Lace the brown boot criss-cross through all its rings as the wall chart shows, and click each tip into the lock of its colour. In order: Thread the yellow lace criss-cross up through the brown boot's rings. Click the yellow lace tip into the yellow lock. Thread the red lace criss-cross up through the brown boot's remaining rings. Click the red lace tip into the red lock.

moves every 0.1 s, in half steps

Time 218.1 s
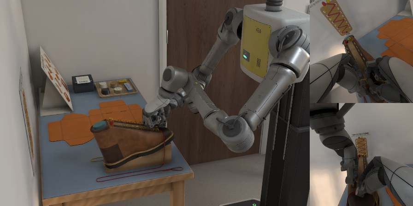C525 R495697614476565428405468502000t518542622i520556623m507548570r489545562e554690733 L495693609516598514594480528004t517464622i519434624m507452578r489457571e564668543

R500498500502500500500 L498478490504500508500i499499500
R498496500508498502500 L498486486508498516500m500501501
R496496498516496504500 L500498482515498522500i500501500m500501501
R494496498526492503500 L499504480517498528500
R490494496530490505500e434464494 L499506480517498528500
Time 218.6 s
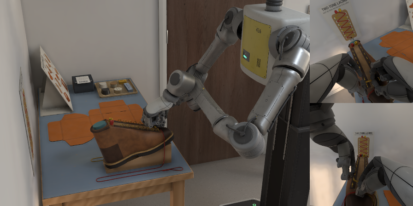C525 R493697614477574437406466494000t518542622i520556623m507548570r489545562e548687732 L494692606499597525596494527004t517464622i519434624m507453580r489457571e573671538

R488494496534490507500t501507497e428458490 L502506482515498526500
R486494498536490507500t501508497i500495498r500501499 L502504486513498522500
R488494498532490505500t501509496i501494497m500501499 L502502492510500516500
R492496498526492503500t501510496r500501498 L502502496506500510500
R494496500520494503500t501510496i501493497 L502500498
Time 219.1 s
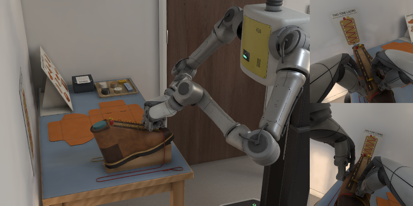C525 R490697614477588457409465477000t518543623i520556624m507549569r489546561e533678729 L493693603485593533596505528004t517464622i519435624m507453580r489457571e584676534

R498496500512496502500t501507497i500496498m500500499
Rt501506498i500497499
R502498502502500500500m500500501r500499501
Rr500499502
Rt501506497
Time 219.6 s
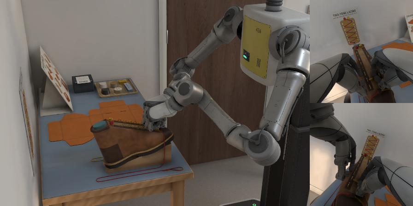C525 R490696615477589461410466474000t518543623i519556624m507549569r489546562e530676728 L493693603485593533596505528004t517464622i519435624m507453580r489457571e585676534

R502498500498502500500
R500498500494504500500
R502500498492506498500 L500500500
R504500494492506498500 L500506502
R506498488494504500500i501496498 L500510504
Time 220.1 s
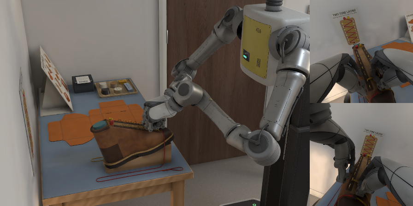C525 R490697613477587457408466480000t518543623i519556624m507549569r489546562e532678727 L493694603486593533596505528004t517464622i519435624m507453580r489457571e585676534

R506498486t501507497 L500512506500500498500
R506498484t501507497r500500499e494500484 L500510504
R506498484t501507497 L500510504
R506498488 L500508504502500500500
R506498494
